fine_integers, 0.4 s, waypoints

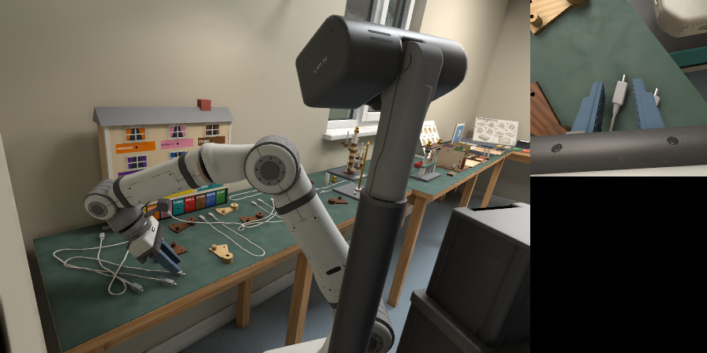R 300 384 793, -5 -61 -79, -100 9 -1, 28. Base. Camera -331 391 1246, 89 -32 -32, -31 -95 9
29957,38437,79320,17476,-19203,5996,2768,0,0,0

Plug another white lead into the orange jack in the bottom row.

29936,38382,77427,17334,-18863,6286,2768,14,0,-1
